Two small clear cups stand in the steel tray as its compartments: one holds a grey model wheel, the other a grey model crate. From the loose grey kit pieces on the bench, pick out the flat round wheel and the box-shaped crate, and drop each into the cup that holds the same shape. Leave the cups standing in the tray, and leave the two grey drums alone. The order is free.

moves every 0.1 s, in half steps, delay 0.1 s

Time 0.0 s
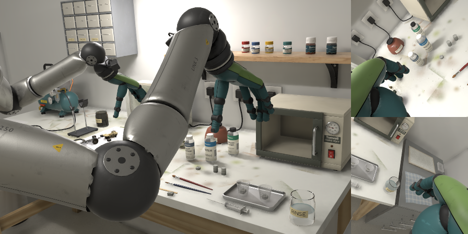C515 R529557438499600500581501558096t515488623i521606624m504606625r487607622l472604602e481546353 L460574549501600500419500441096t515512623i521394624m504394625r487393622l472396602e362559547

hold
Lm500502500
Li498500500m500519499r500511501l500502501
Li496500500m500544485r500542494l502524507
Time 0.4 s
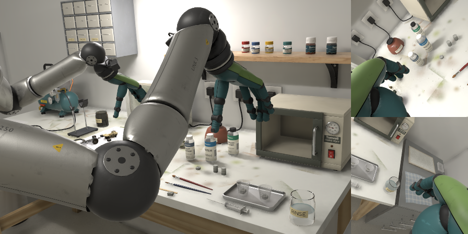C515 R529557438499600500581501558096t515488623i521606624m504606625r487607622l472604602e481546353 L460574548501600500419500441096t515512623i521394624m504400625r487396622l472396603e362559547

Li495500500m502554462r502563467l506554496
Lm502540457r503550448l507560468
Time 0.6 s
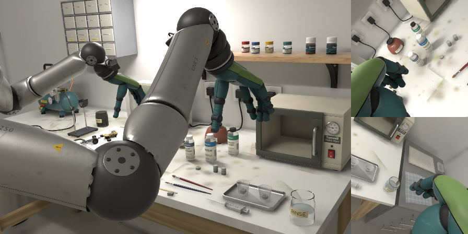C515 R529557438499600500581501558096t515488623i521606624m504606625r487607622l472604602e481546353 L460574548501600500419500441080t515512623i517394624m504440608r488439613l474424609e362559547

Li498500500m502517470l505537455
Ll501510465
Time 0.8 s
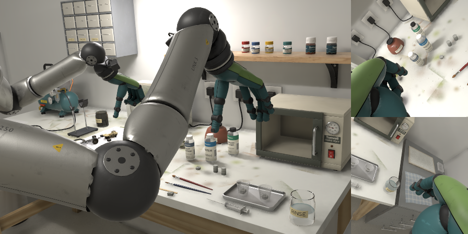C515 R529557438499600500581501558096t515488623i521606624m504606625r487607622l472604602e481546353 L460574548501600500419500441071t515512623i516396624m506456582r490461574l479462576e362559547

Lm500501494l500500486
Li500501500m500500495r500499495l500499495
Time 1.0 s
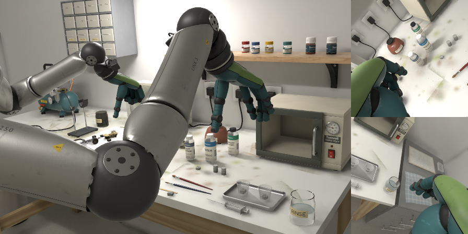C515 R529557438499600500581501558096t515488623i521606624m504606625r487607622l472604602e481546353 L460574548501600500419500441071t515512623i515395624m506457578r490461570l478462563e362559547

L507506501500496500500t500494501i500506501l500499497
L518516504501490499500t500489501i500511501
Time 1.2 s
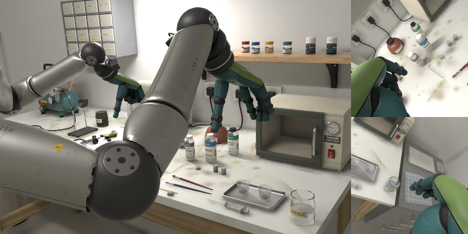C515 R529557438499600500581501558096t515488623i521606624m504606625r487607622l472604602e481546353 L461574549501600500420500440069t515511623i515397624m506457574r490460567l478461561e363559547

L537530508500482497500t500488501i500514498
L552544512499472496500t500489499i500514492
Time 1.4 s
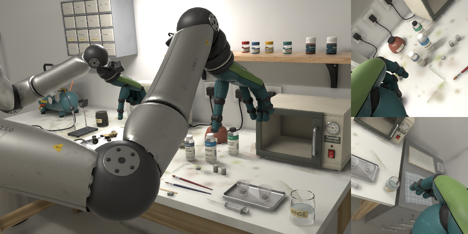C515 R529557438499600500581501558096t515488623i521606624m504606625r487607622l472604602e481546353 L465577549501600500424501435055t515502624i515407625m506457574r490460566l478461560e365558548

L567556515500464494500t500489493i500514484
L574562517500462494500t500487485i500511486
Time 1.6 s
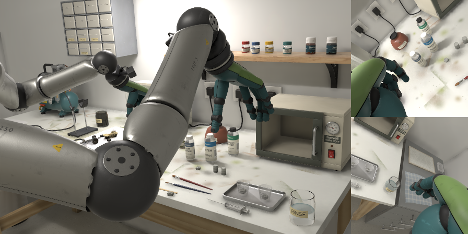C515 R529557438499600500581501558096t515488623i521606624m504606625r487607622l472604602e481546353 L472583551503600500433502426042t515494623i516418616m506457574r490460566l478461560e372559549

L576564517499460493500t500490484i501510491
L578564515499460493500t501491489i502510497
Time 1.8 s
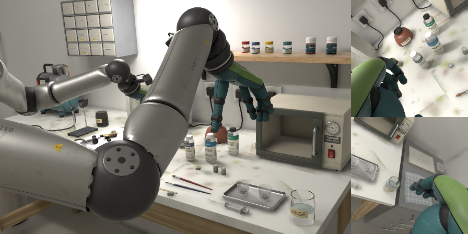C515 R529557438499600500581501558096t515488623i521606624m504606625r487607622l472604602e481546353 L480590553505600499445502416030t516486611i516424608m506457574r490460566l478461560e381565546

L578564515499460493500t501489495i501506499
L578564515499460493500t501490498i500505500
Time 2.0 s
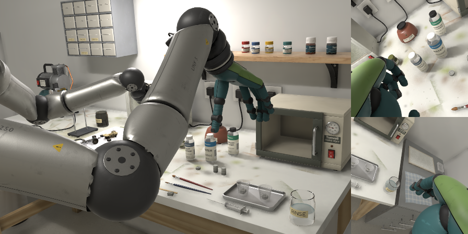C515 R529557438499600500581501558096t515488623i521606624m504606625r487607622l472604602e481546353 L488597555508600499458503409022t516481607i517430607m506457574r490460566l478461560e391571541

L578564515499460493500t500499499i500503499
L578564515497460494500t500496498i501509497m500500497r500500497l501500498
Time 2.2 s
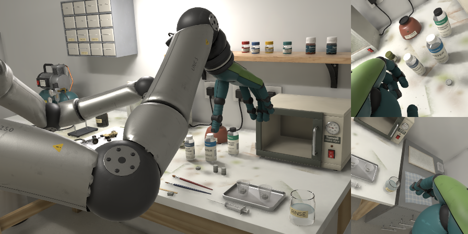C515 R529557438499600500581501558096t515488623i521606624m504606625r487607622l472604602e481546353 L497604557510599499473502404016t517476606i517432607m506457574r490460566l478461560e401576535

L572564515497462494500t500501500i500501500m500500501r499500500l501500500
L567562515497464494500t501498501m500500501r500500501
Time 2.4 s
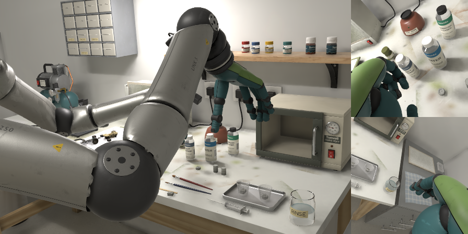C515 R529557438499600500581501558096t515488623i521606624m504606625r487607622l472604602e481546353 L505611559512599499486501401013t517475605i518436606m506457572r490460565l479460559e411578529

L548554511499474496500t500497500i500501500m500500501r500500501l500501500
L523544503500488497500t501491498i502509497m500500497r500500497l500500497
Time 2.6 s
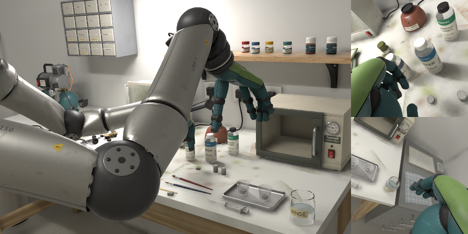C515 R529557438499600500581501558096t515488623i521606624m504606625r487607622l472604602e481546353 L511617560513599500497500400014t517474606i517434607m506457574r490460566l479461559e419578524

L503530500t500499500i500498501m500500501r500500501l500501500
L499516499t500502501i499495502r500500501l500500501
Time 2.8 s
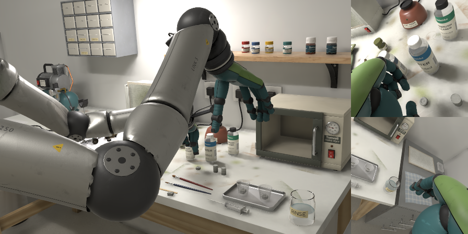C515 R529557438499600500581501558096t515488623i521606624m504606625r487607622l472604602e481546353 L511620560514599500499500400007t517470605i519439606m506457572r490460564l479461558e419579523

hold
hold
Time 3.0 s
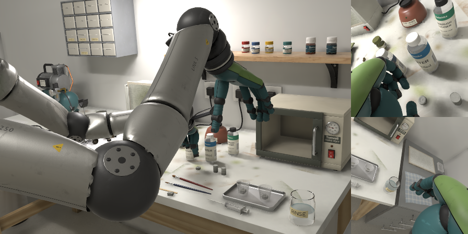C515 R529557438499600500581501558096t515488623i521606624m504606625r487607622l472604602e481546353 L511621560514599500499500400013t517473606i517433608m506457575r490460566l478461559e419579523

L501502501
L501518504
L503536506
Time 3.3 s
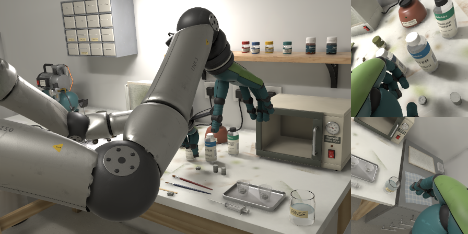C515 R529557438499600500581501558096t515488623i521606624m504606625r487607622l472604602e481546353 L512621561514599500499500400013t517473606i517432608m506457575r490460566l478461559e419579522

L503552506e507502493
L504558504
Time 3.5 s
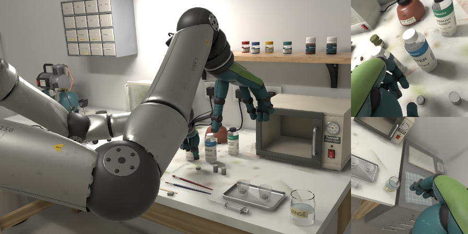C515 R529557438499600500581501558096t515488623i521606624m504606625r487607622l472604602e481546353 L512626561514599500499500400014t517473606i517432608m506457575r490460566l478461559e420579521

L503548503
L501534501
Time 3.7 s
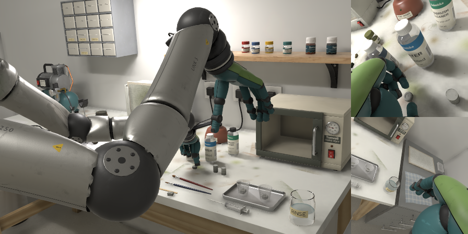C515 R529557438499600500581501558096t515488623i521606624m504606625r487607622l472604602e481546353 L512633562514599500499500400014t517473606i517432608m506457575r490460566l478461559e421580520

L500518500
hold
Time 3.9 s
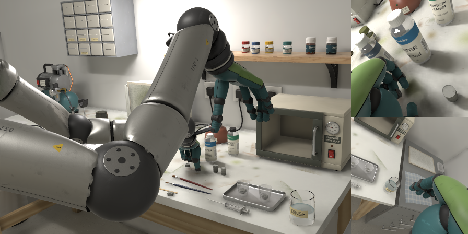C515 R529557438499600500581501558096t515488623i521606624m504606625r487607622l472604602e481546353 L512636562514599500499500400014t517473606i517432608m506457575r490460566l478461559e421580519

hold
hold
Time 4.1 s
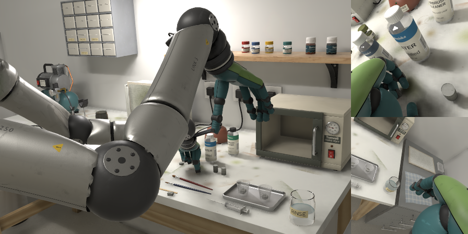C515 R529557438499600500581501558096t515488623i521606624m504606625r487607622l472604602e481546353 L512636562514599500499500400014t517473606i517432608m506457575r490460566l478461559e421580519

L500484500
L500462500
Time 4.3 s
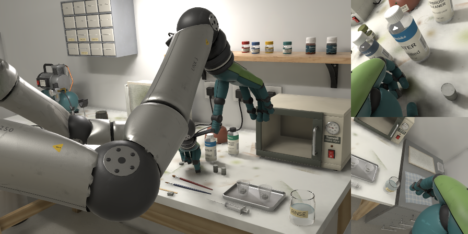C515 R529557438499600500581501558096t515488623i521606624m504606625r487607622l472604602e481546353 L512636562514599500499500400014t517473606i517432608m506457575r490460566l478461559e421580520

L500436500
L497416503500498500500
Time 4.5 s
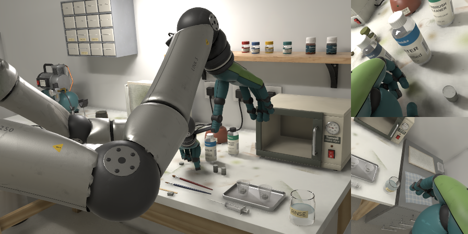C515 R529557438499600500581501558096t515488623i521606624m504606625r487607622l472604602e481546353 L512630562514599500499500400014t517473606i517432608m506457575r490460566l478461559e420579521

L487408513500490500500
L473414527500480500500
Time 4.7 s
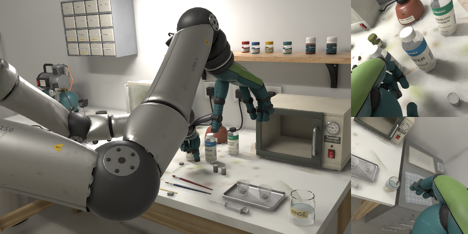C515 R529557438499600500581501558096t515488623i521606624m504606625r487607622l472604602e481546353 L512620562514599500500500400014t517473606i517432608m506457575r490460566l478461559e420578523

L455446543499468501500e493482524
L441482554499458501500e489488520
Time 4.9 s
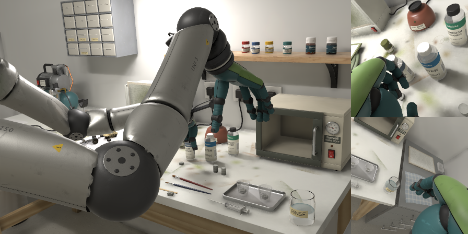C515 R529557438499600500581501558096t515488623i521606624m504606625r487607622l472604602e481546353 L508612566515599502509500400014t517473606i517432608m506457575r490460566l478461559e419576526

L448526547500462500500
L465556533500474500500
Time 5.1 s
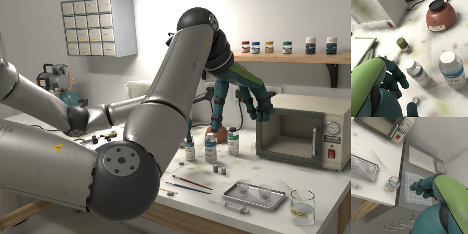C515 R529557438499600500581501558096t515488623i521606624m504606625r487607622l472604602e481546353 L501612572514599503525500403014t517473606i517432608m506457575r490460566l478461559e418576527

L483560517
L496544504501496501500
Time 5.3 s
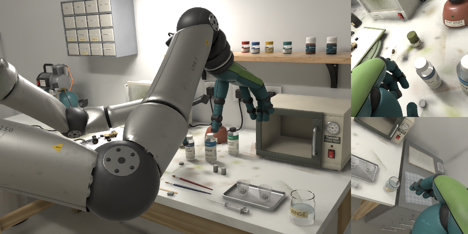C515 R529557438499600500581501558096t515488623i521606624m504606625r487607622l472604602e481546353 L498619575514599504533499406014t517473606i517432608m506457575r490460566l478461559e417577526

L499524499
hold
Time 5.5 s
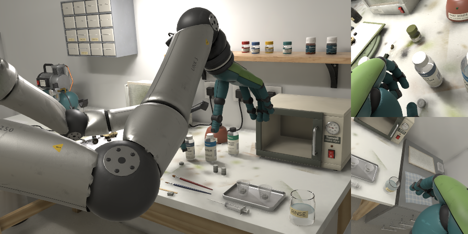C515 R529557438499600500581501558096t515488623i521606624m504606625r487607622l472604602e481546353 L498623575513599505534500406014t517473606i517432608m506457575r490460566l478461559e418578525

hold
hold
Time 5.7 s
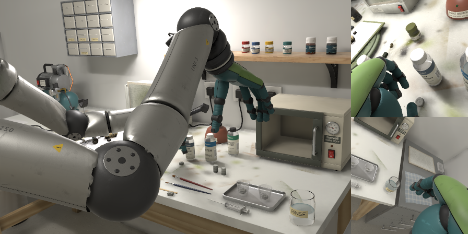C515 R529557438499600500581501558096t515488623i521606624m504606625r487607622l472604602e481546353 L498623575513599505534500406014t517473606i517432608m506457575r490460566l478461559e418578525

L499516501
L497532503
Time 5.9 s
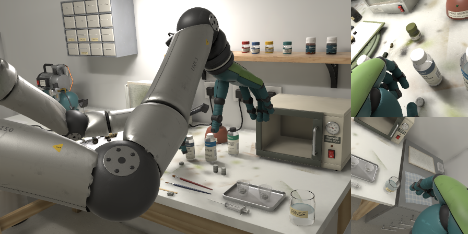C515 R529557438499600500581501558096t515488623i521606624m504606625r487607622l472604602e481546353 L498623575513599505534500406014t517473606i517432608m506457575r490460566l478461559e418578525

L499546501
L499550501
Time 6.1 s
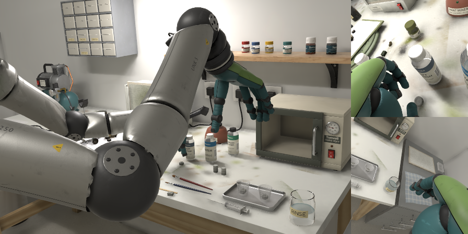C515 R529557438499600500581501558096t515488623i521606624m504606625r487607622l472604602e481546353 L498627575513599505534500406014t517473606i517432608m506457575r490460566l478461559e418579524

L499544501
L500530500
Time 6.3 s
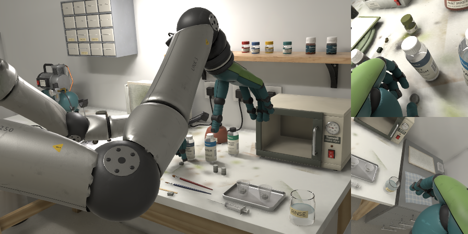C515 R529557438499600500581501558096t515488623i521606624m504606625r487607622l472604602e481546353 L498633575513599505534500406014t517473606i517432608m506457575r490460566l478461559e418580522

L500516500
hold
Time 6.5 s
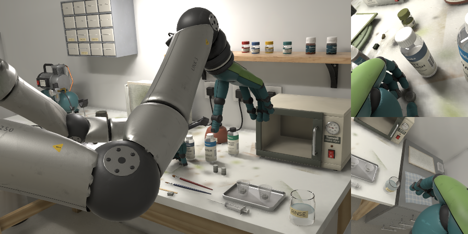C515 R529557438499600500581501558096t515488623i521606624m504606625r487607622l472604602e481546353 L498636575513599505534500406014t517473606i517432608m506457575r490460566l478461559e419580522

hold
hold
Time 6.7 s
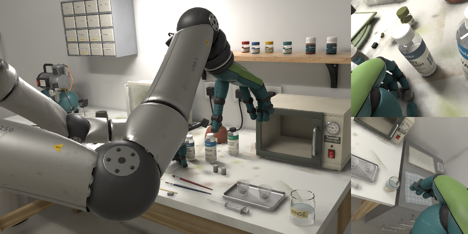C515 R529557438499600500581501558096t515488623i521606624m504606625r487607622l472604602e481546353 L498636575513599505534500406014t517473606i517432608m506457575r490460566l478461559e419580522

L500500500t500495500i500505500
L500502500
Li501505500
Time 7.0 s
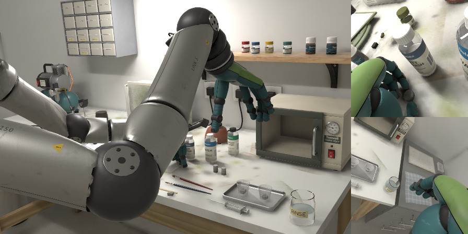C515 R529557438499600500581501558096t515488623i521606624m504606625r487607622l472604602e481546353 L497636575513599505534500406008t517470606i518436608m506457575r490460566l478461559e419580522

Li501505500
Li500505500
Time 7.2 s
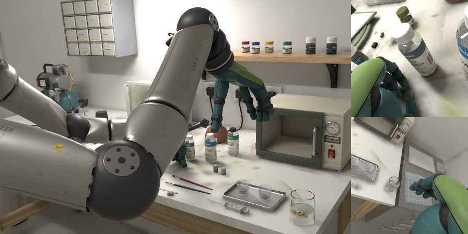C515 R529557438499600500581501558096t515488623i521606624m504606625r487607622l472604602e481546353 L498636575513599505534500406006t517469606i518438608m506457575r490460566l478461559e419580522

Lt500503500i500501499
Lt500500499i500502498m500500498r500500499l500500499
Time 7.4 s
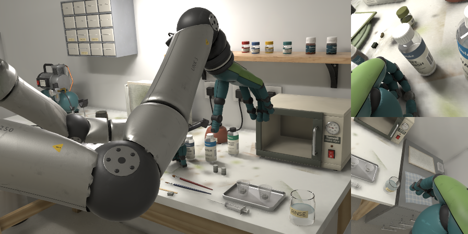C515 R529557438499600500581501558096t515488623i521606624m504606625r487607622l472604602e481546353 L498636575513599505534500406006t517470606i518439608m506457575r490460566l478461559e419580522

Lt501498498i501502498m500500497r500500497l501500497
Lt501496499i501504499m500500497
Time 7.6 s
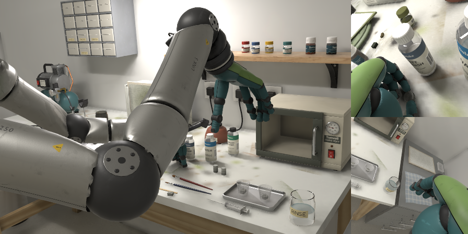C515 R529557438499600500581501558096t515488623i521606624m504606625r487607622l472604602e481546353 L498636575513599505534500406006t517469606i518440607m506457573r490460565l479461558e419580522

Lm500500497r500500497l501499497
Li500504499m500500497r500500497
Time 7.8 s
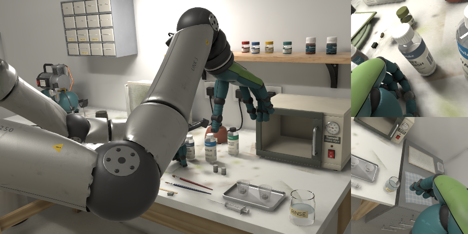C515 R529557438499600500581501558096t515488623i521606624m504606625r487607622l472604602e481546353 L498636575513599505534500406005t518469606i519440608m506457571r490460563l479461556e419580522

Lm500500497r500500497l500500498
Li501505498m500500497r500500497l500500498
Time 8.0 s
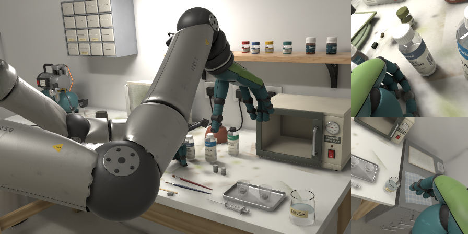C515 R529557438499600500581501558096t515488623i521606624m504606625r487607622l472604602e481546353 L498636575513599505534500406005t518468606i518440608m506457569r490460561l479460555e419580522

hold
L501500501m500500497r500499498l500499498
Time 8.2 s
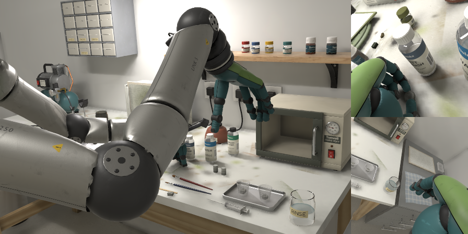C515 R529557438499600500581501558096t515488623i521606624m504606625r487607622l472604602e481546353 L498636575513599505534500406005t518468606i519440608m506457567r490460559l479460554e419580522

L500486500
L500464500
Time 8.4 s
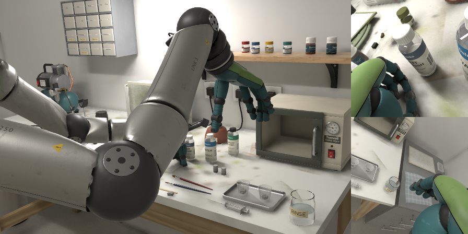C515 R529557438499600500581501558096t515488623i521606624m504606625r487607622l472604602e481546353 L498635575513599505534500406005t518468607i519440608m506457566r490459558l479460553e418580522

L500434500m500499499r500499499
L503414497500502500500e492482526
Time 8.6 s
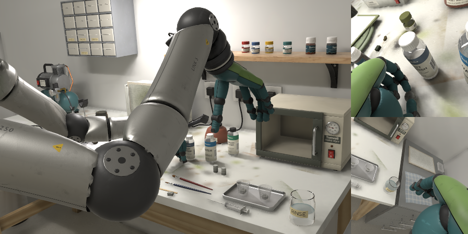C515 R529557438499600500581501558096t515488623i521606624m504606625r487607622l472604602e481546353 L498628575513599505534500406005t518468607i519440608m506456565r490459558l478459552e418579523

L513408484500510500500
L527416467500520503500
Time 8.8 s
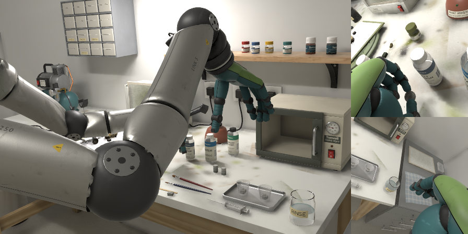C515 R529557438499600500581501558096t515488623i521606624m504606625r487607622l472604602e481546353 L499618574513599505530501405005t518468607i519440608m506456565r490459558l478459552e417577526

L546450442503534506500
L560486425504544507500
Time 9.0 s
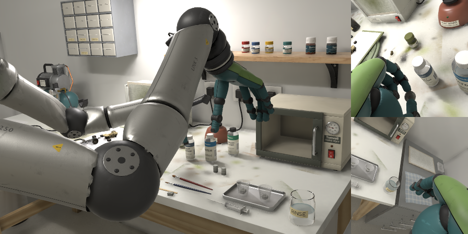C515 R529557438499600500581501558096t515488623i521606624m504606625r487607622l472604602e481546353 L503612568512599504519502402005t518468607i519440608m506456565r490459558l478459552e418576526

L566506416504550507500
L569508413503552506500
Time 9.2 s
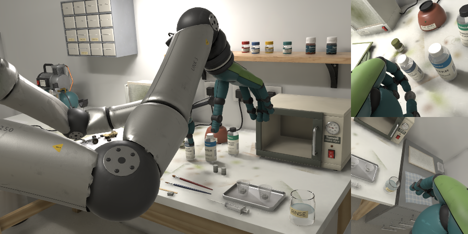C515 R529557438499600500581501558096t515488623i521606624m504606625r487607622l472604602e481546353 L510612559510599504501504400005t518468607i519440608m506456565r490459558l478459552e421577524

L567508412503552506500e524498481
L567508412503550506500
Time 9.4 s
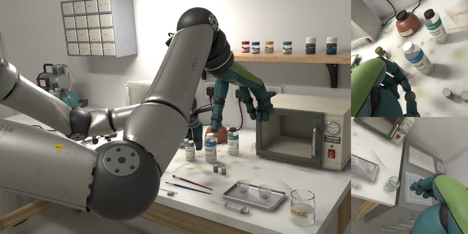C515 R529557438499600500581501558096t515488623i521606624m504606625r487607622l472604602e481546353 L518613549508600503481505402005t518468607i519440608m506456565r490459558l478459552e423577521

L567508415501550504500
L567510415500550506500
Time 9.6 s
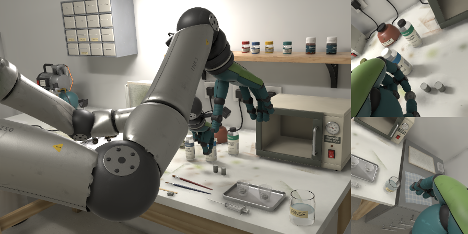C515 R529557438499600500581501558096t515488623i521606624m504606625r487607622l472604602e481546353 L525614540507600503463505407005t518468607i519440608m506456565r490459558l478459552e427576519

L566508416501550504500
L566508416501550504500
